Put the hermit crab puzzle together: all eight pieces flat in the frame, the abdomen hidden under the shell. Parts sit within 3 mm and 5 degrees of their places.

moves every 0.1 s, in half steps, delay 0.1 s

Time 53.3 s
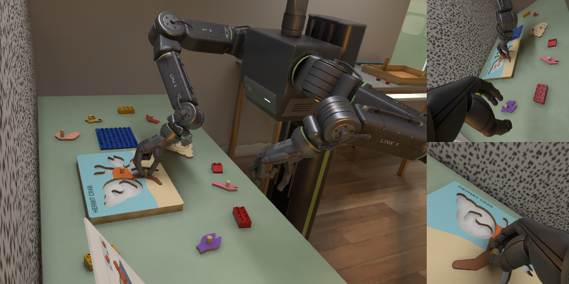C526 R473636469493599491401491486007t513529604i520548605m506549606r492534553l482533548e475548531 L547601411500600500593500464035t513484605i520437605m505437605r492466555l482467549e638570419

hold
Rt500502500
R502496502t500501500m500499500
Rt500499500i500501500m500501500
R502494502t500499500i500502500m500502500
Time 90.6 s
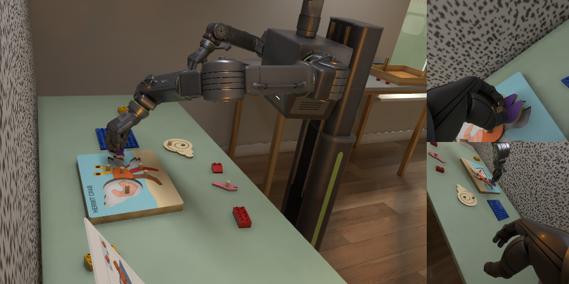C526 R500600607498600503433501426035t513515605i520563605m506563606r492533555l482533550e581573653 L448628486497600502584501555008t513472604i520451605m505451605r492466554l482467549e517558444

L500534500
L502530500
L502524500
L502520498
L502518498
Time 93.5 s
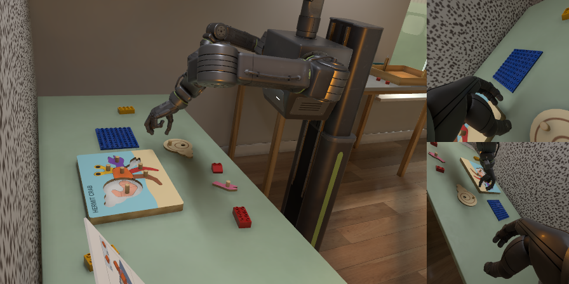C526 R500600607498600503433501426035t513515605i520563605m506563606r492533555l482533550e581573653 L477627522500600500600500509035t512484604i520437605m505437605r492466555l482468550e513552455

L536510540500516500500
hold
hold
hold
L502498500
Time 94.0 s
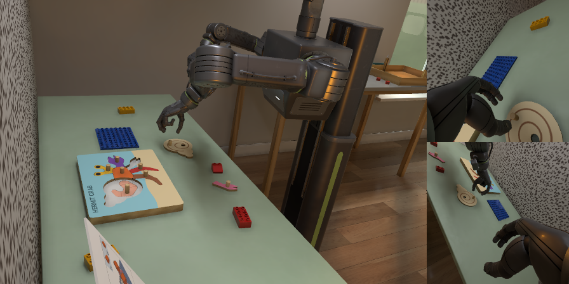C526 R500600607498600503433501426035t513515605i520563605m506563606r492533555l482533550e581573653 L484629531500600500600500498035t512484604i520437605m505437605r492466555l482468550e512554461

hold
L502510498t500495500i499504500m500505500
L502532496e498518504
L502548496t500495500m500505500e497524510
L502554496t500496500i500504500m500505500
L502546496t500496500m500505500
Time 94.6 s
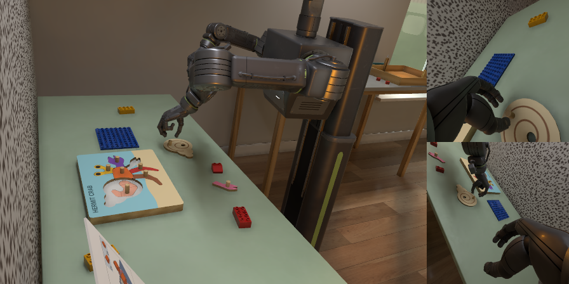C526 R500600607498600503433501426035t513515605i520563605m506563606r492533555l482533550e581573653 L484634531500600500600500498026t513479604i519441605m505442605r492466555l482468550e511556461

L504534498t500496500i500503500m500505500
L502522498t500496500i500503500m500505500
Lt500496500i500503500m500505500
Lt500496500i500503500m500505500
Lt500496500i500503500
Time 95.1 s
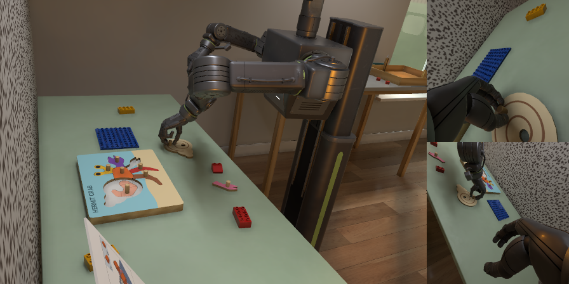C526 R500600607498600503433501426035t513515605i520563605m506563606r492533555l482533550e581573653 L484640531500600500600500498013t513474605i520446605m505450605r492466555l482468550e511561463

L502496498500502498500t500496500i500503500
L502490500501502494500t500500499i500503501
L500478500501500490500t500501500i500504501
L500464500502500484500t500499500i500503500
L493446485500504484500t500494499i500501499m500502499r500500499l501500499
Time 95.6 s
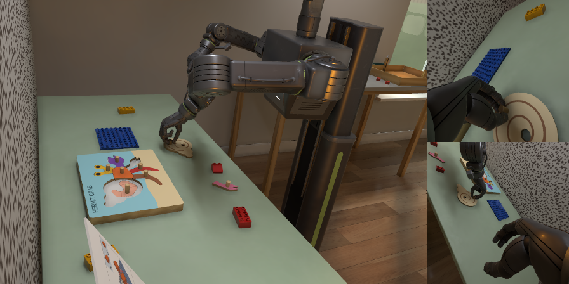C526 R500600607498600503433501426035t513515605i520563605m506563606r492533555l482533550e581573653 L484639531504600500600496497009t513473604i520450606m505452605r492466555l482468550e511560462

L486424460499512488500t501490497i500502498m500504498r500500497l501500498e513440453
L473418427501522494500e526432422
L460424395500530496500t501492498i499505499l501500498e543430394
L451444370500538498500r500500498l500500498e556446381
L442462353500544498500i499506498r500500498
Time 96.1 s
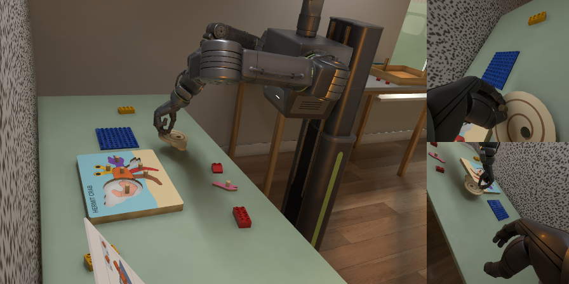C526 R500601607498600503433500426035t513515605i520563605m506563606r492533555l482533550e581572653 L479625519511599499598489485005t513469604i520449606m506454604r492467553l483467548e515549450

L439478345500546498500r500500498l500500498
L438490339500548498500
L438496337498548498500i499505499m500502500r500499498l501499498
L436502337498548500500
L438506341498548500500
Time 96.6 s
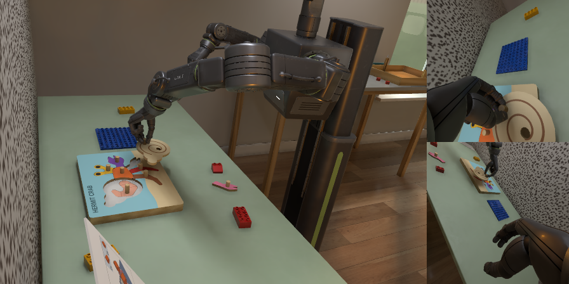C526 R500600607498600503433500426035t513515605i520563605m506563606r492533555l482533550e581573653 L466621487512599495588487454005t513470604i521449605m506454605r492466550l483467545e528545429

L443512349498546500500
L451514366498540500500i498505498r499499499l499499499
L463516392500534500500
L475512425500524502500e496530502
L488508459e491514505
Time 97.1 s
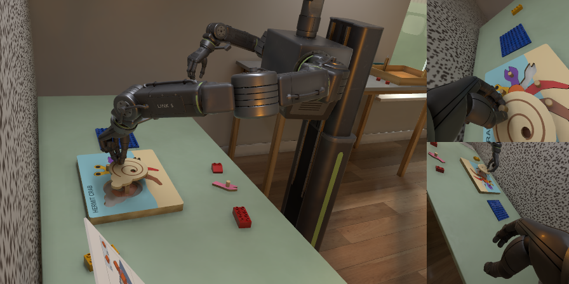C526 R500600607498600503433501426035t513515605i520563605m506563606r492533555l482533550e581573653 L455624459511599491571486431005t513470604i520449605m506455605r491465548l482466544e533556422

L496502483e498504504
hold
L502498500498502500500t500494498i499504498m500501499r500499500
Lt500495499i499504499l501500501
Lr500500501
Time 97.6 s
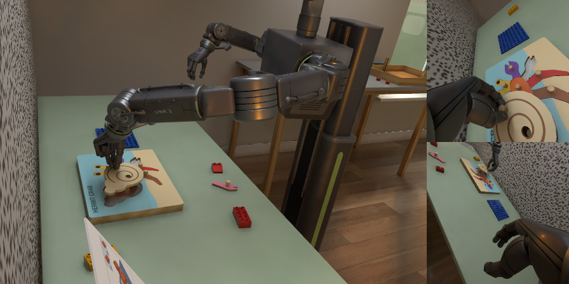C526 R500600607498600503433501426035t513515605i520563605m506563606r492533555l482533550e582573653 L454625455510599490569486429005t513470605i520449605m506455605r491465548l481465544e532558422

L500500500
L500508498497500494500
L498516498493498489500
L498518498491498487500
L498516498491498489500
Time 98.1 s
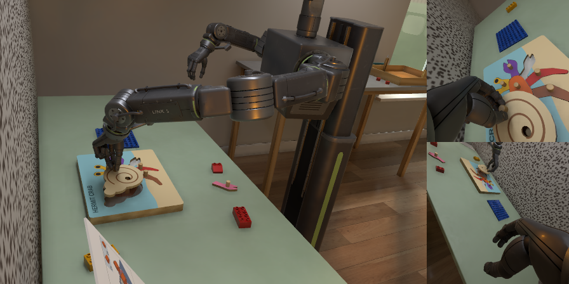C526 R500600607498600503433501426035t513515605i520563605m506563606r492533555l482533550e582573653 L454627455514598488568482429006t513470605i520449606m506455605r491465549l482465545e531558424

L500514498t500495498i500504499m499500500r500500501l500501501
L502516498
L502520498
L502520498
L502514500
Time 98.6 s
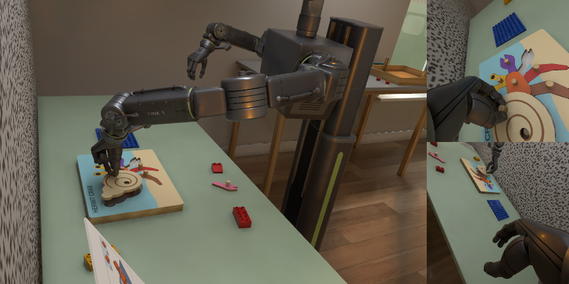C526 R500600607498600503433501426035t513515605i520563605m506563606r492533555l482533550e582573653 L453630455518597485568477430006t512470604i520449606m505454605r491465550l482466546e528560427

L502506500
hold
hold
L504500498502496502500t501494498m501502499
L504504498502494504500i499505498r500500499l501499499
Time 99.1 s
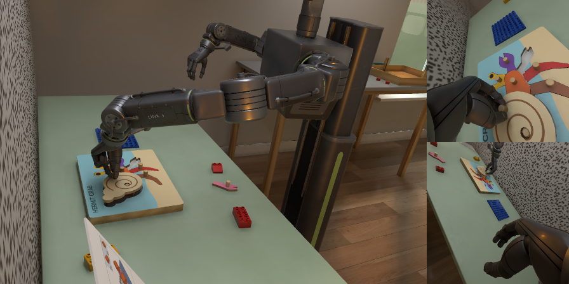C526 R500600607498600503433501426035t513515605i520563605m506563606r492533555l482533550e582573653 L453632455517597485568477430006t512470604i520449606m505454605r491465550l482466546e528561427

L504510498502494504500
L502514498m500501500
L502516500
L502516500
L502514500
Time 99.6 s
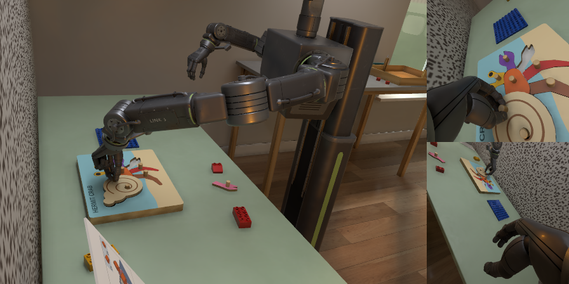C526 R500600607498600503433501426035t513515605i520563605m506563606r492533555l482533550e582573653 L453634455516598486570479432005t513470604i520449605m505454605r491465549l482466545e529562426

L502512498
hold
hold
hold
L502492498
L502482498t501493498m500502499
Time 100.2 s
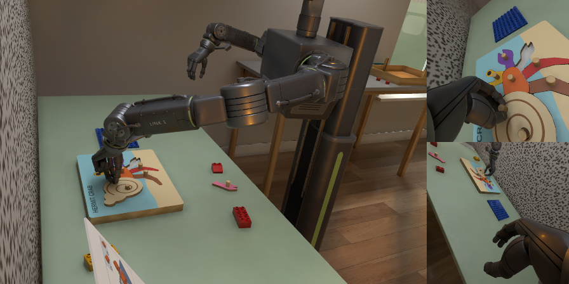C526 R500600607498600503433501426035t513515605i520563605m506563606r492533555l482533550e582573653 L453636455516598486570479432005t513469604i520449605m505455605r491465549l482466545e529563426

L502476498r500500499
L502474500i498506498l500500499e500484498
Le500486500
Lt501495499i499504499m499500500
L502496500r500500501l500500501
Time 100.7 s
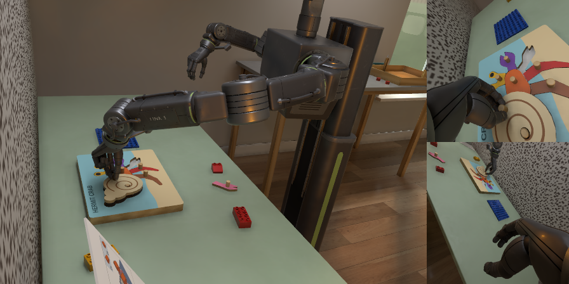C526 R500600607498600503433501426035t513515605i520563605m506563606r492533555l482533550e582573653 L453633455516598486570479432005t513469604i520449605m505455604r492465549l482466544e529561426

hold
Lm501500500
hold
hold
L502500498504500496500
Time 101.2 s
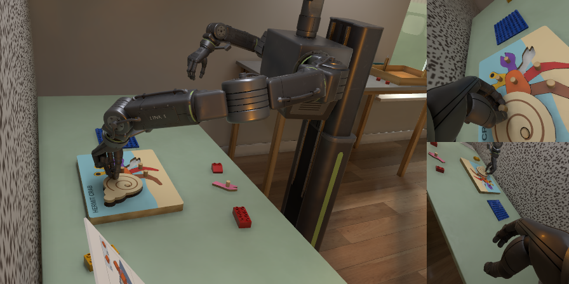C526 R500600607498600503433501426035t513515605i520563605m506563606r492533555l482533550e581573653 L453632455516598486570479432005t513469604i520449605m505454605r492465550l482466545e529560426

L502500498509500493500
L502502498509500493500
L502504498507500493500
L502512498
L502518498
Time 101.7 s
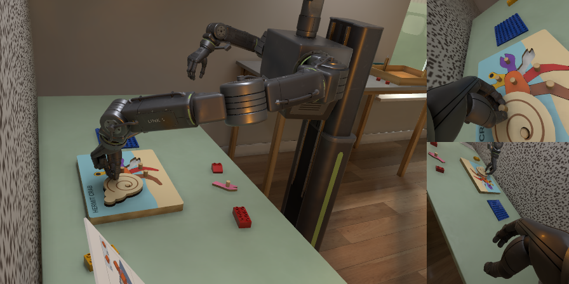C526 R500600607498600503433501426035t513515605i520563605m506563606r492533555l482533550e581573653 L454633455520597491569479431005t513469604i520449605m506454605r492465550l482466545e528562427

L500520498
L502516500
hold
hold
L502502498
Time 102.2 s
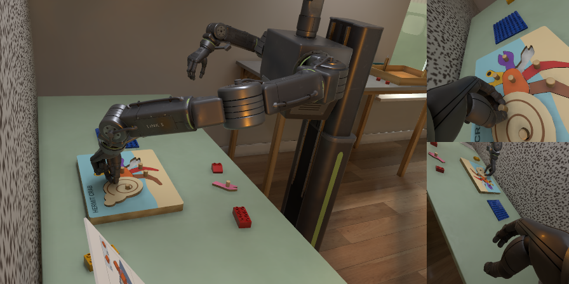C526 R500600607498600503433501426035t513515605i520563605m506563606r492533555l482533550e582573653 L453636455521597491569479431005t513469604i520449606m506454605r492465550l482466545e528565428

hold
Li499505498
Lt501494498i499506498m500501500
L502496498t501493498m500502500r500500499
L502486498i499505499l500500499
L502478498
L502474500i498506498
L502478500t501494498i499504499m500500499
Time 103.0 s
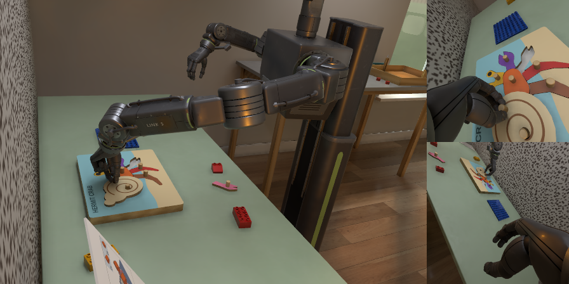C526 R500601607498600503433501426035t513515605i520563605m506563606r492533555l482533550e581573653 L453635455521597491569479431004t513469604i520449606m506455605r492465549l482466544e528564428

L502486500t500496499i499502499m500499500l501500501
Lr500500501
Li499505499
Lm500501500
hold
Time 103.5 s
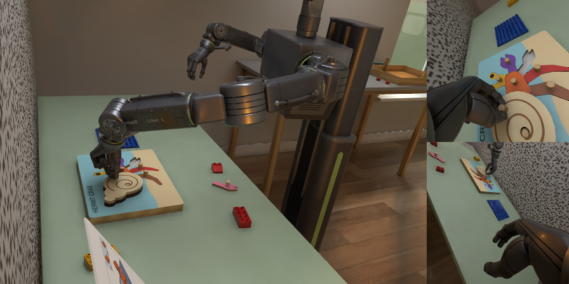C526 R500600607498600503433501426035t513515605i520563605m506563606r492533555l482533550e581573653 L453632455521597491569479431005t513469605i520448606m506454605r492465549l482466545e528563427

hold
L504500498500500504500i499502499r500500501
L504502498
L504508498502500504500m500499500l500501501
L502512500i500503499
